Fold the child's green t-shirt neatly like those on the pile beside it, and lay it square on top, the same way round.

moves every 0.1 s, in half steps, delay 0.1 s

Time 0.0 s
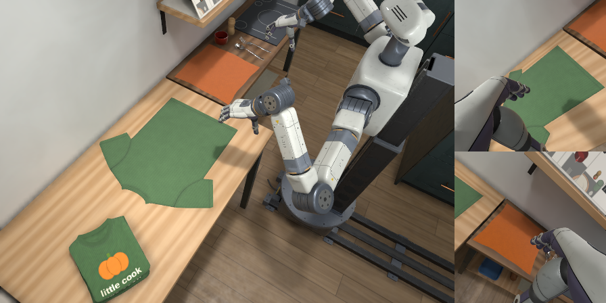C556 R568699523500600500415500552096t515488623i521606624m504606625r487607622l472604602e630659583 L527706422500600500585500448096t515512623i521394624m504394625r487393622l472396602e581713359

hold
B505500500
B517500500
B529500500
B532501500
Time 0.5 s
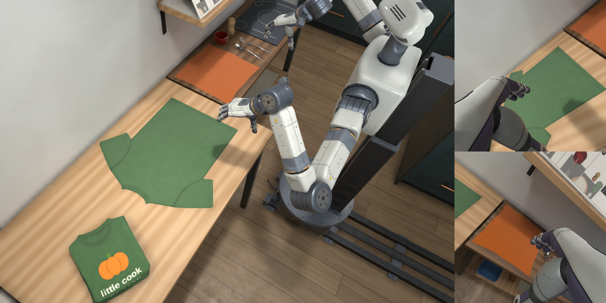C556 R564698526500600500415499552096t515488623i521606624m504606625r487607622l472604602e625659586 L523705424499600500585501448096t515512623i521394624m504394625r487393622l472396602e576713362

B523501500
hold
hold
hold
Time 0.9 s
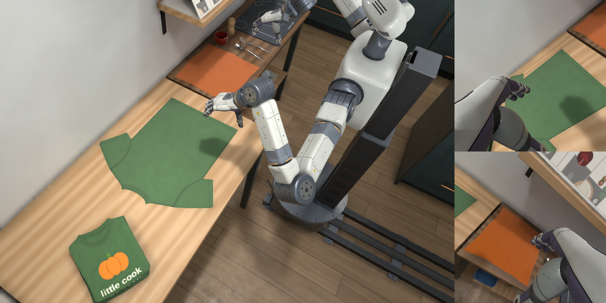C556 R556699530501600500415501552096t515488623i521606624m504606625r487607622l472604602e619659589 L515706429500600500585499448096t515512623i521394624m504394625r487393622l472396602e570713365

hold
hold
hold
hold
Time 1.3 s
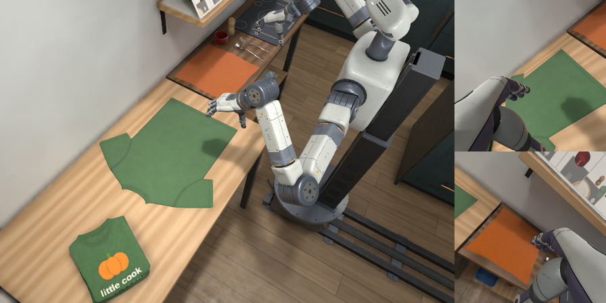C556 R557699529500600500415500552096t515488623i521606624m504606625r487607622l472604602e620659589 L516706428500600500585500448096t515512623i521394624m504394625r487393622l472396602e571713365

hold
hold
hold
R492506491500498500500 L494498489500492500500
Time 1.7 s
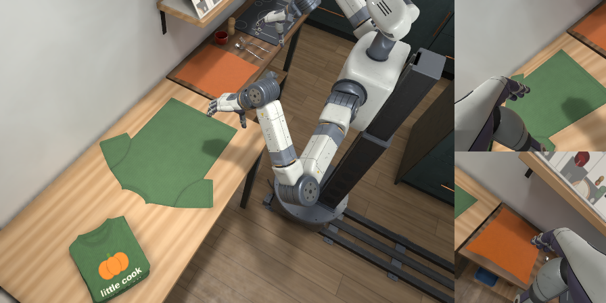C556 R558699529500600500415500552096t515488623i521606624m504606625r487607622l472604602e620659589 L517706428500600500585500448096t515512623i521394624m504394625r487393622l472396602e571713365

R490510477500496500500 L492496475500486500500
R487514468500494500500 L488494464500480500500
R482516464500494500500 L485494460500476500500
R480518463500494500500 L483492456500472500500
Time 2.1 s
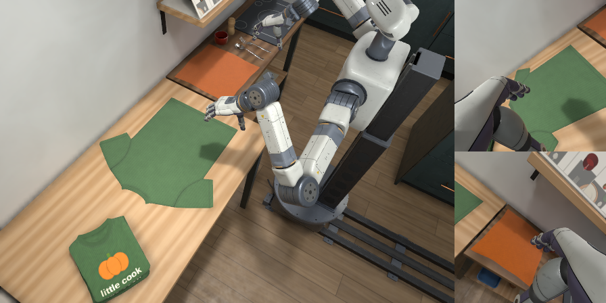C556 R556701524500600500413500549096t515488623i521606624m504606625r487607622l472604602e617660587 L515705422500600500591500458096t515512623i521394624m504394625r487393622l472396602e571714365

R479520459500492500500 L482492454500472500500
R478522455500492500500 L481490448500470500500
R476524451500492500500 L479490445500468500500
R473524448500490500500 L476490441498464500500
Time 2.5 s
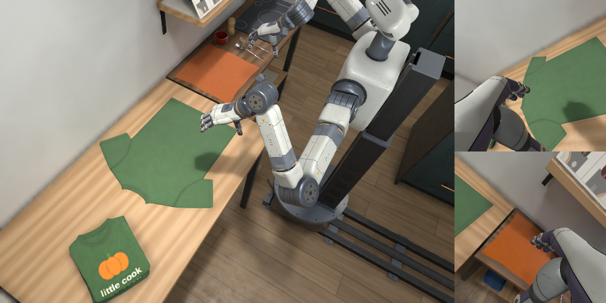C556 R551705516500600500411500545096t515488623i521606624m504606625r487607622l472604602e611661581 L511703413500600501597500477096t515512623i521394624m504394625r487393622l472396602e572715365

R473526446500490500500 L476490439498462500500
R473526446500490500500 L477488437498462500500
R473526446498490502500 L477488437500462500500
R473526446498490502500 L477488437500462500500
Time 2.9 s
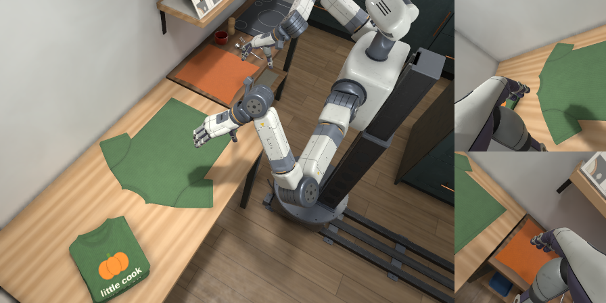C556 R545711503500600500407500537096t515488623i521606624m504606625r487607622l472604602e602664570 L505700398500600500600500508096t515512623i521394624m504394625r487393622l472396602e571714365

R472526444500490500500 L475490437500462500500
R473526446500490500500 L475490437498462500500
R473526446500490500500 L478490439498462500500
R473526448500490500500 L478488441498464500500
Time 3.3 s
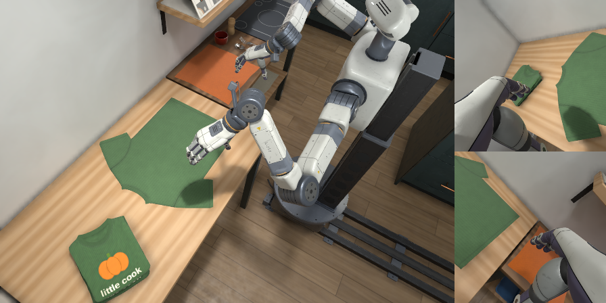C556 R539717492501600500405501530096t515488623i521606624m504606625r487607622l472604602e597667561 L500698385500600500594500535096t515512623i521394624m504394625r487393622l472396602e570711365

R476522451500490502500 L479490445498466500500
R478522453498492502500 L479490447498468500500
R479520457498492500500 L482492450500470500500
R479520461500492500500 L484492454500472500500
